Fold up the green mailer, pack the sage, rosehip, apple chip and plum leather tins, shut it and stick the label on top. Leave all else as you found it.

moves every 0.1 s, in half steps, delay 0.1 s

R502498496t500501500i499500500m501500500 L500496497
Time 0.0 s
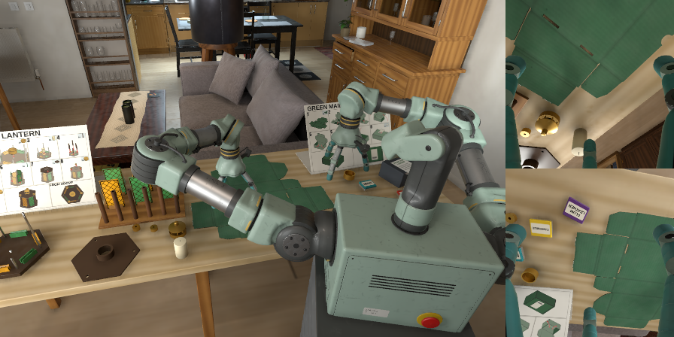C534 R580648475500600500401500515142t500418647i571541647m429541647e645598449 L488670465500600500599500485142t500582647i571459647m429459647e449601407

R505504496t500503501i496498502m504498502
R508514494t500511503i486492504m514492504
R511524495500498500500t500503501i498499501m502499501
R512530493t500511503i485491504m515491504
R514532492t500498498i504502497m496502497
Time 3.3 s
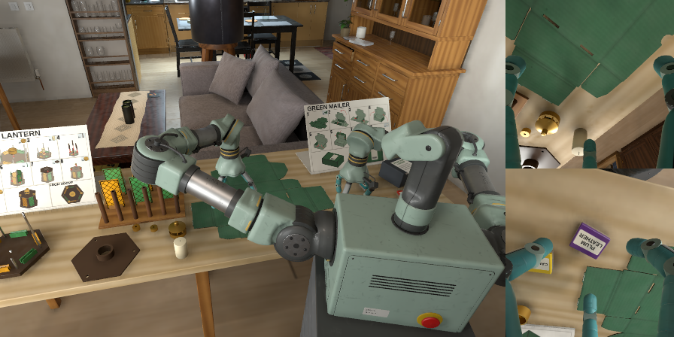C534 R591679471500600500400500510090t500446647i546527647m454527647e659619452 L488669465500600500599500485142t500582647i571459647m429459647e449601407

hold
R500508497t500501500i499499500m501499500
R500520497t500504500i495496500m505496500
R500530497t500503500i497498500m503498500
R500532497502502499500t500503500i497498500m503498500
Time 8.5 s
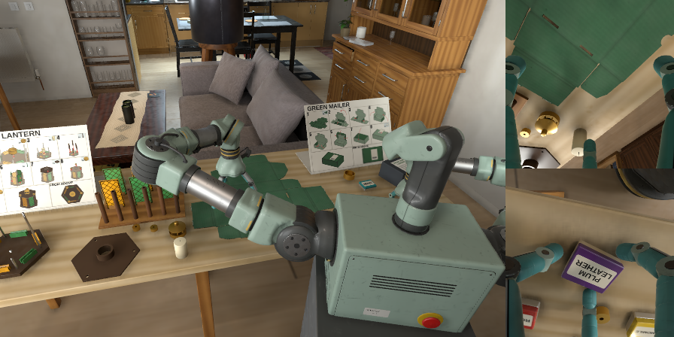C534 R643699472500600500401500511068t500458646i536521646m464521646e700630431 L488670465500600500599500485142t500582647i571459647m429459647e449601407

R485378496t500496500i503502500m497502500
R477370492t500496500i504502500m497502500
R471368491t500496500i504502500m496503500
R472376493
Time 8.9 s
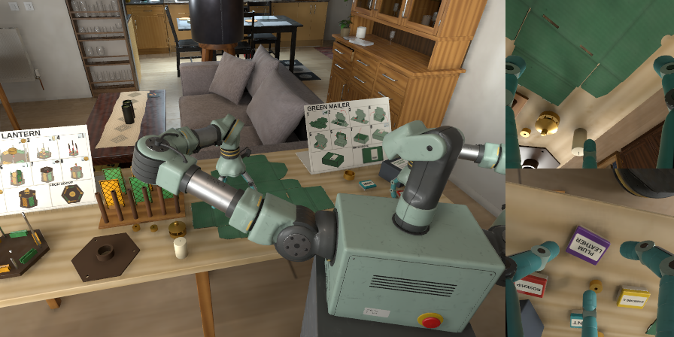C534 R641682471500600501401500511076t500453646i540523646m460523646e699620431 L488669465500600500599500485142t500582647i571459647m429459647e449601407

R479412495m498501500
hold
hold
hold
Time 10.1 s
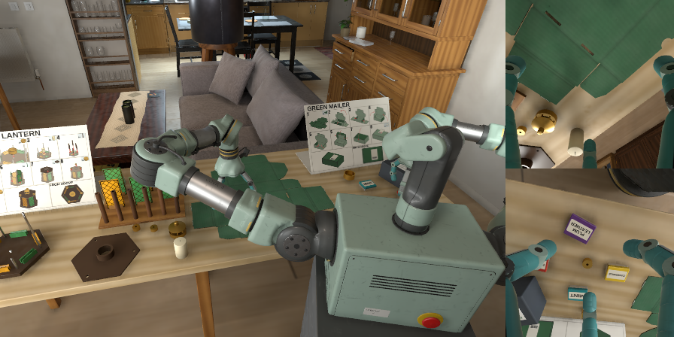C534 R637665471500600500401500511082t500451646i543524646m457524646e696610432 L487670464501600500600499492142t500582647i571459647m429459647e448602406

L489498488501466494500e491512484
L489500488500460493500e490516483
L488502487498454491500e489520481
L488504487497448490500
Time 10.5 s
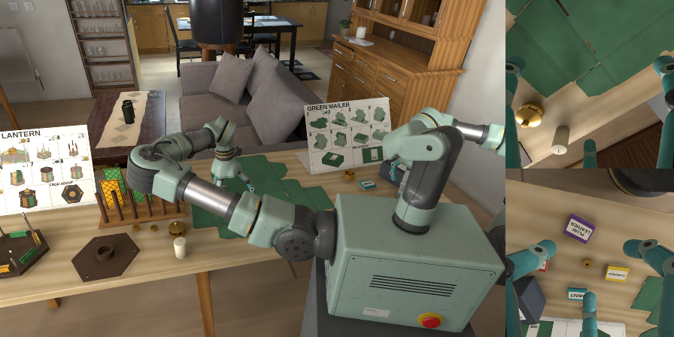C534 R637665471500600500401500511082t500451646i543524646m457524646e696610432 L485670463505600501599495513142t500582647i571459647m429459647e446605403

L491506487497444490500
L495508486496442488500
L499510488495438486500e488542487
L503510488491436484500
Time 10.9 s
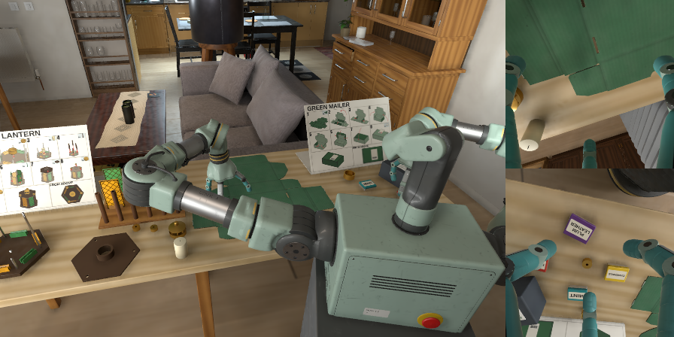C534 R637665471500600500401500511082t500451646i543524646m457524646e696610432 L484671461512599502589489545142t500582647i571459647m429459647e444611399

L508512491488434484500
L514514492487432482500e492554499
L520516497484432482500e491562502
L527514500483432480500e494568512
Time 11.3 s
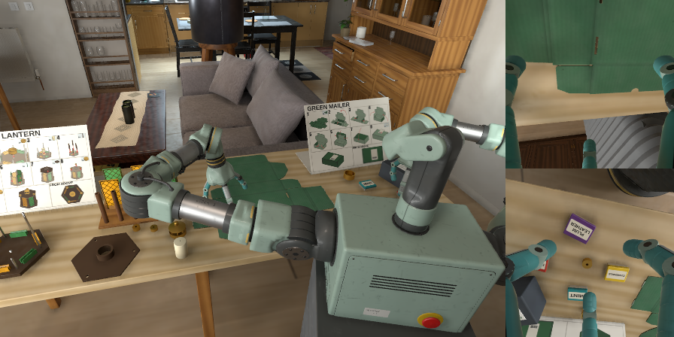C534 R637665471500600500401500511082t500451646i543524646m457524646e696610432 L486674461521598501563485576142t500582647i571459647m429459647e442618397

L534514502479432481500e499562518
L542510506477432482500e503564528
Re497504502 L550508511474434485500e507562537
Re496492501 L555504514472436486500e510560547
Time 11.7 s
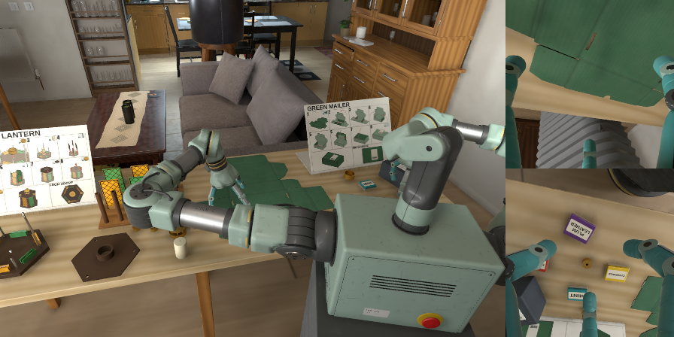C534 R637665471500600500401500511082t500451646i543524646m457524646e696610432 L492677462532595500526491596142t500582647i571459647m429459647e441628399

L560498518471438487500e515552554
L564494520467440489500e518542561
L567490520467442492500e522536563
L570484521468444496500e526524570
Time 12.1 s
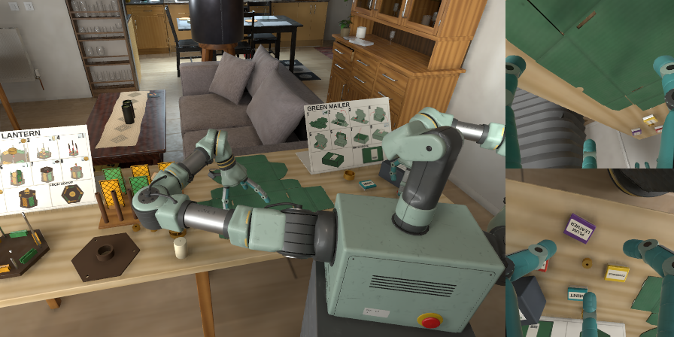C534 R637665471500600500401500511082t500451646i543524646m457524646e696609432 L502677465540592496489509599142t500582647i571459647m429459647e443636406

L570478521468446501500e529516570
L568472522469448505500e533502575
L567468520470448507500e537492577
L563464518471450511500e537482574
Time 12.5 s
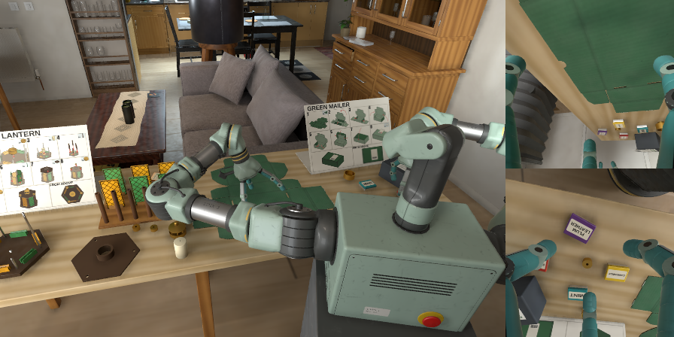C534 R637665471500600500401500511082t500451646i543524646m457524646e696609432 L514673469541591492459526587142t500582647i571459647m429459647e448639418

L559460516473450515500e535470568
L555456514476450518500e540460568
Re498500501 L551456512480450520500e539454560
L545454511482450523500e541446556
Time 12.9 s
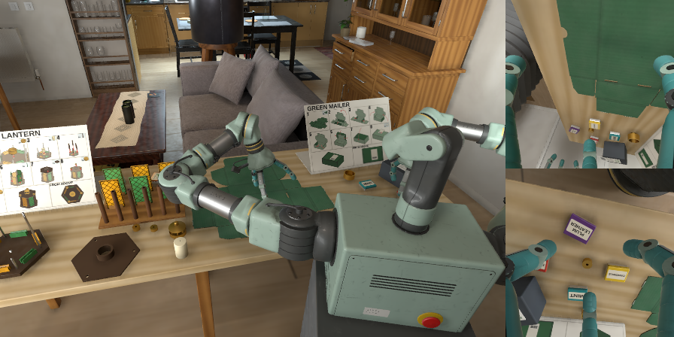C534 R637665471500600500401500511082t500451646i543524646m457524646e696609432 L523667472536593489433534566142t500582647i571459647m429459647e454635430

L539454509485450523500e538444549
L535454507488450524500e539440543
L529452506492450523500e540438538
L525454504493452525500e538436532
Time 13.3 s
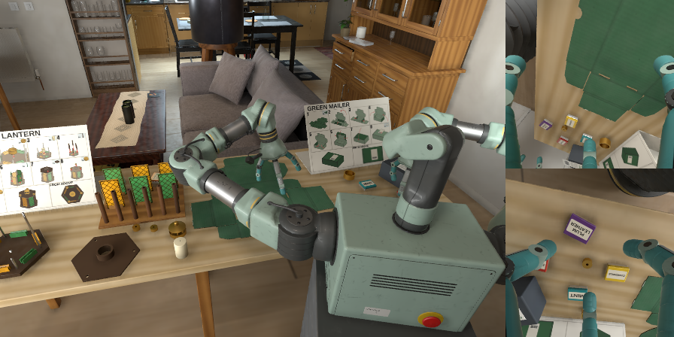C534 R637665471500600500401500511082t500451646i543524646m457524646e696608431 L530660474526596490413528540142t500582647i571459647m429459647e460625438

L520454503498454524500e536436526
L515456504499456523500e534434520
L511458502501458522500e529440513
L508462501501460519500e527446510
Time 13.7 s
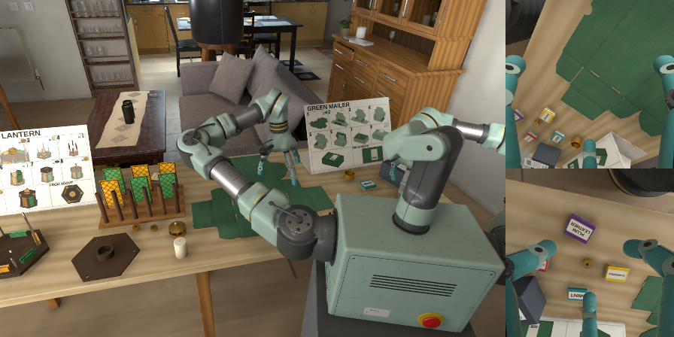C534 R637665471500600500401500511082t500451646i543524646m457524646e696609431 L533653475514599493402515514142t500582647i571459647m429459647e466614442

L507464500503464518500e525450507
L504468499503468515500e522454503
L503470498504472512500e521460502
L502474499504476509500e516470501
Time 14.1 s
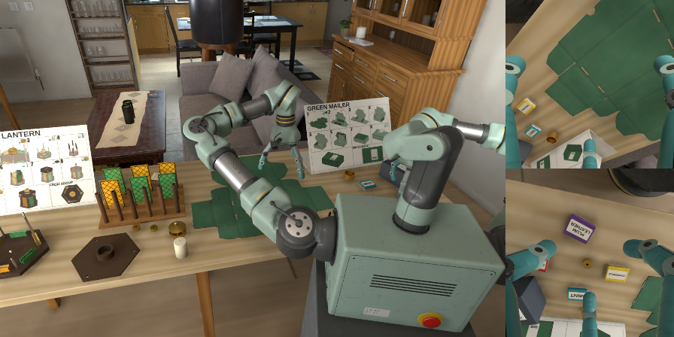C534 R637665471500600500401500511082t500451646i543524646m457524646e696609431 L533647476505600497400505493142t500582647i571459647m429459647e470605443

L500478497504480509500e516472501
L502484499503484508500e510478500
L500488497
L500494497501494502500
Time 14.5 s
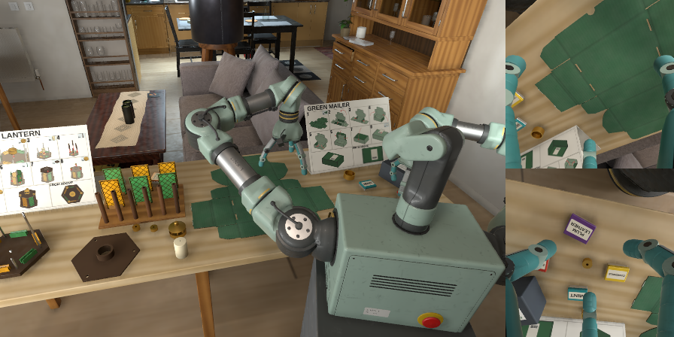C534 R637665471500600500401500511082t500451646i543524646m457524646e696609431 L533644476501600500402501481142t500582647i571459647m429459647e472600443

hold
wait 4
L502496496
L502494496
hold
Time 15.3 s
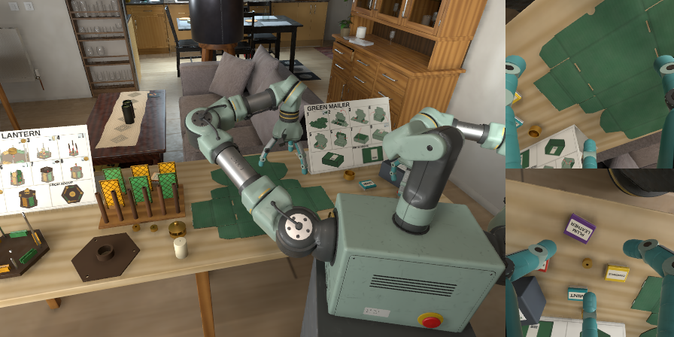C534 R637665471500600500401500511082t500451646i543524646m457524646e696609431 L533644476500600500402500479142t500582647i571459647m429459647e473599443

hold
hold
hold
B500502505
B498508517
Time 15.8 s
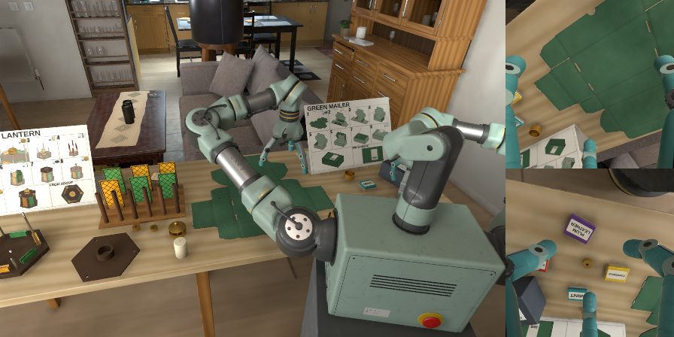C534 R637665471500600500401500511082t500451646i543524646m457524646e696609431 L533643475500600500402500479142t500582647i571459647m429459647e473599443

B496515535
B495522551
B494527563
B492530569
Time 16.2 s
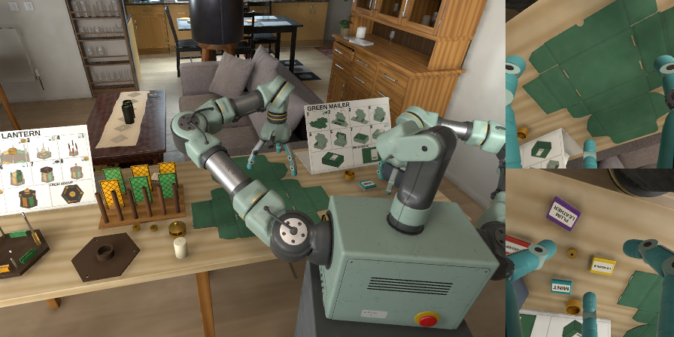C534 R623666474499600500400499503082t500451646i543524646m457524646e684609440 L519643470500600500404500471142t500582647i571459647m429459647e461599432

B492531571
L504496495 B492529567
B494525558
B495519544
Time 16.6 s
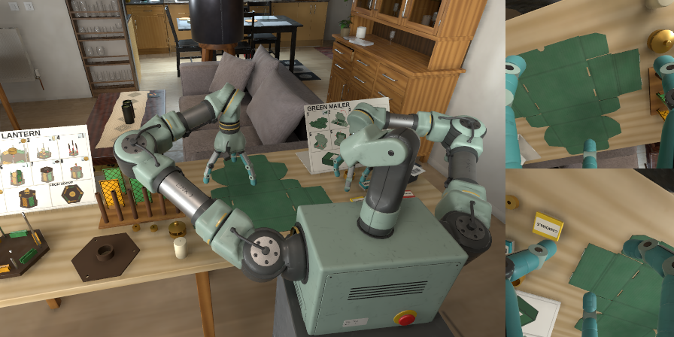C534 R586665478500600500401500483082t500451646i543524646m457524646e654609457 L486643454501600500412501453142t500582647i571459647m429459647e437599405

B497511527
hold
hold
hold
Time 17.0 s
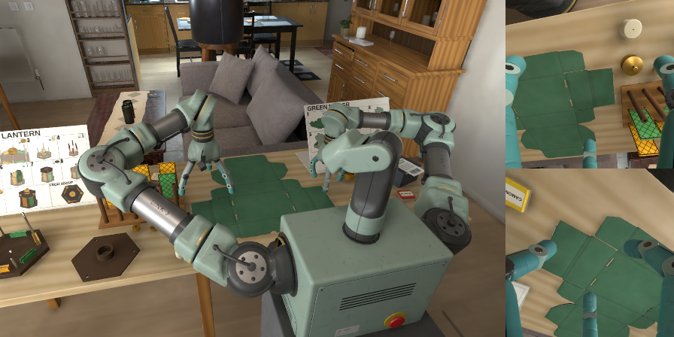C534 R571665477500600500403500474082t500451646i543524646m457524646e641609462 L472643444501600500416501445142t500582647i571459647m429459647e429599392

hold
L495498496500500500500
L496498495
hold
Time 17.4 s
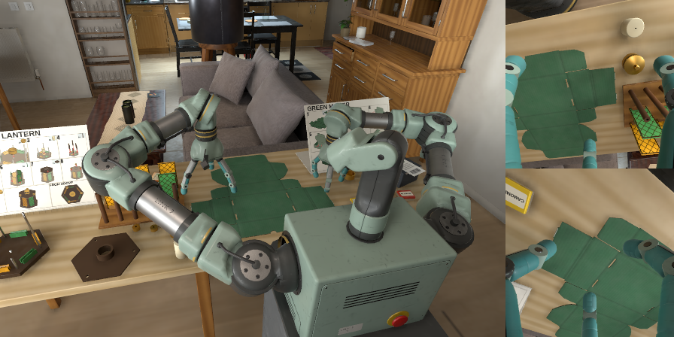C534 R572665478500600500403500475082t500451646i543524646m457524646e641609462 L473643445500600500416500445142t500582647i571459647m429459647e429599392

hold
hold
R479500535514482495500 L503506520504512505500t500498501i497502501m503502501
R454500573528466492500t500499500 L502514543506522508500t500491503i488507504m512507504
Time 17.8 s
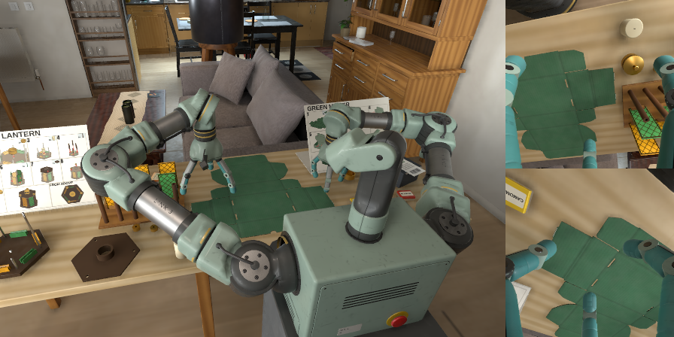C534 R572665477500600500403500475082t500451646i543524646m457524646e641609462 L473643445500600500416500446142t500582647i571459647m429459647e429599392

R435502604538450487500 L502522560508530511500t500495501i496502501m504502501
R434504613542448486500 L501522566509532513500t500489503i486508504m514508504
R434504613542446486500 L503522565511534515500t500502498i503498498m497498498
R436502612543446488500i501501500m499501500 L504520564511534515500t500501497i502499497m498499497
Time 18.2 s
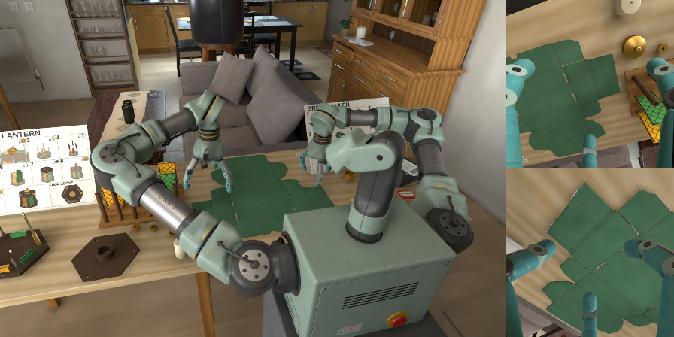C534 R563666493504598518412512454083t500450646i543524646m457524646e629606464 L473647453495600504409497458130t500574649i563464649m437464649e432598398

R436502612543446488500 L506520565511534515500t500502497
R436506612545446487500 L506522565509532513500t500496499i500500498m500500498
R438514612545446487500 L503522565509532513500t500494500i497502499m503502499
R441524613542448486500 L503522565509534513500t500494500i496502500m504502500
